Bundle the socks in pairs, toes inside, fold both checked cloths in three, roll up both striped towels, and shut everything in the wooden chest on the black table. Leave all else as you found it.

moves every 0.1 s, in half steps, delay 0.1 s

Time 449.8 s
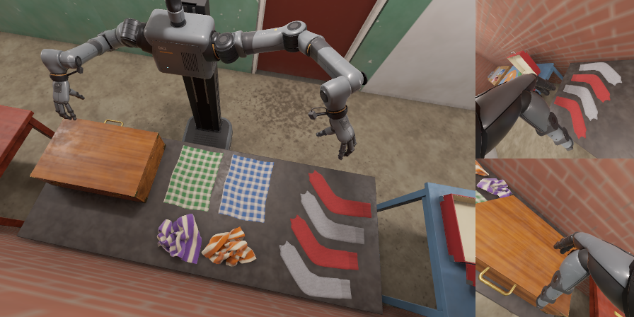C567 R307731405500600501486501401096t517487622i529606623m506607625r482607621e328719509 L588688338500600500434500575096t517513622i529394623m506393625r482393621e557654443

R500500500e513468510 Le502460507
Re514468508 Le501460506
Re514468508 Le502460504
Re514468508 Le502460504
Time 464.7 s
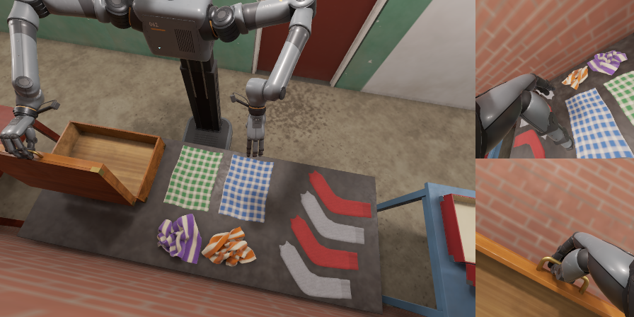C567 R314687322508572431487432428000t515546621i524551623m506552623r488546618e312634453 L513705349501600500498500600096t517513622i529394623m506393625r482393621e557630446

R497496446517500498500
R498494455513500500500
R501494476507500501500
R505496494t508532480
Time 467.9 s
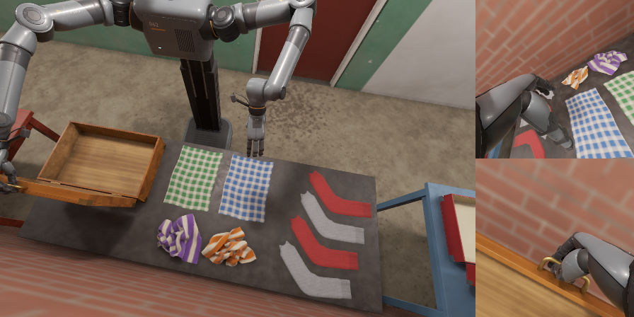C567 R309689295512587452484454413000t515547620i524551624m506552623r488546618e332632419 L513705349501600500498500600096t517513622i529394623m506393625r482393621e557630446

R501506473e512536472
R500508472503500500500e516534474
Re509518482
hold
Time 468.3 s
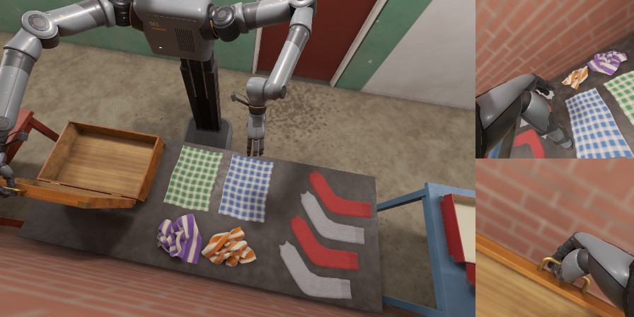C567 R308690291512587453484455412000t515547620i524551624m506552623r488546618e334637415 L513705350501600500498500600096t517513622i529394623m506393625r482393621e557630446

hold
R502506478504500501500
R499512466506500499500t508532480e530554462
R500514472e522544472
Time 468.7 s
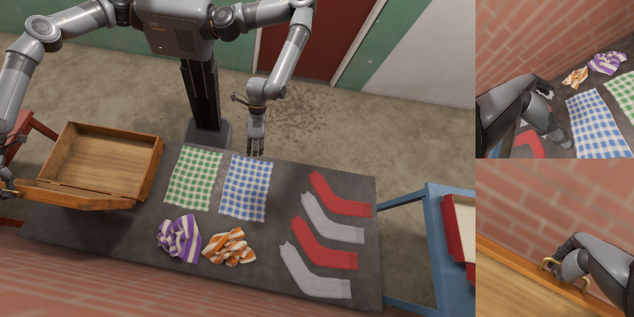C567 R308690288512588454484456411000t514547620i524551624m506552623r488546618e337642411 L513705350501600500498501600096t517513622i529394623m506393625r482393621e557630446

hold
R501508496
hold
R501502496
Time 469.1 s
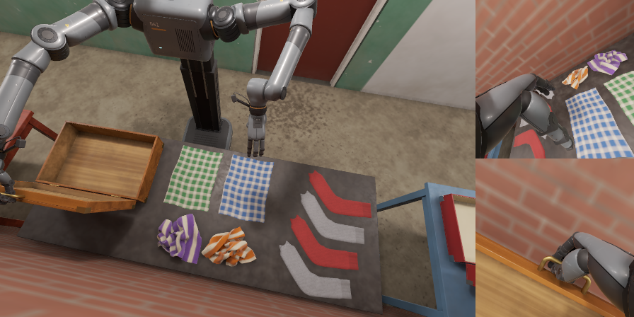C567 R308691287513588455484457411000t515547620i524551624m506552624r488546618e338644410 L514705350500600500498500600096t517513622i529394623m506393625r482393621e557630446

R501504480
R498506473e550552463
R498512483t508533479e541542471
R498512496
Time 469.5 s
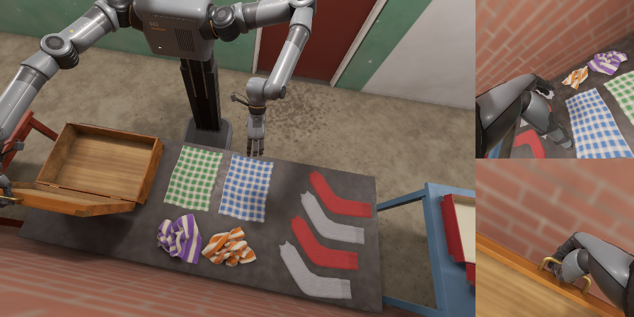C567 R308691283513588454484456412000t514547620i524551624m506552624r487546618e345651405 L513705349501600500498500600096t517513622i529394623m506393625r482393621e557630446

hold
hold
R502508497
R507500495500498500500e479482514
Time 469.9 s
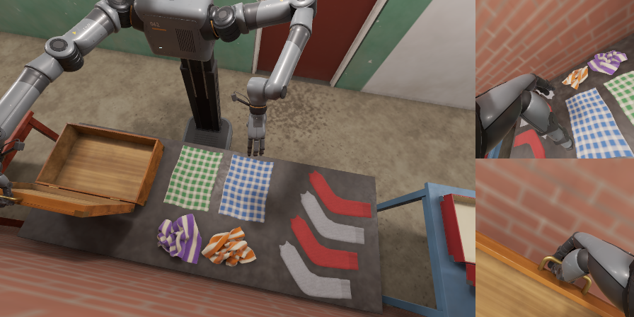C567 R308691284512588454484456411000t514548620i524551624m506553624r487546618e346651404 L514705350500600500498500600096t517513622i529394623m506393625r482393621e557631446

R506504502503500500500e464470523
R504506514i499484492e466462527
R503504518e470472525
R503504515
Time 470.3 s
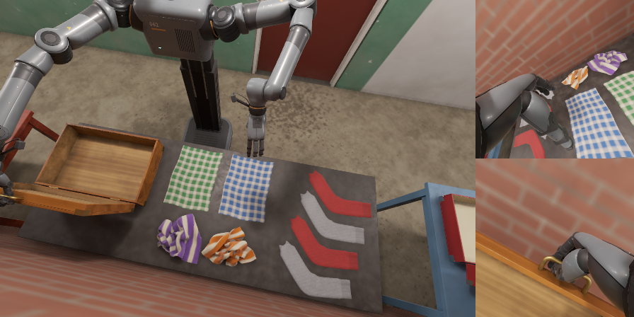C567 R308690286512588454484456412000t514548620i524551624m506553624r487546618e338644410 L514705350500600500498500600096t517513622i529394623m506393625r482393621e557630446

R503506510
R502506507
R502504507
R503504510r500498499
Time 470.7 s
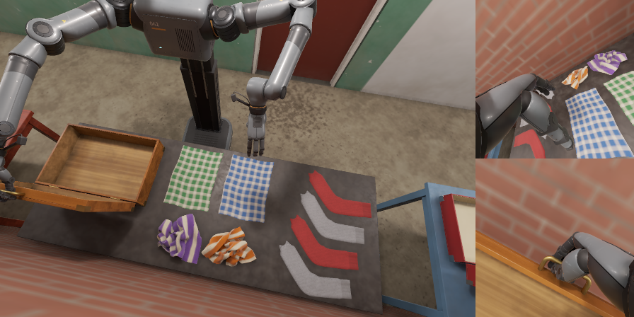C567 R309690289512588454484456411000t514547620i524551624m506553624r487547619e334640414 L514705350500600500498500600096t517513622i529394623m506393625r482393621e557630446

R504504511e486492512
R504504508r500497498e490496510
Rt508531480r500496498
hold
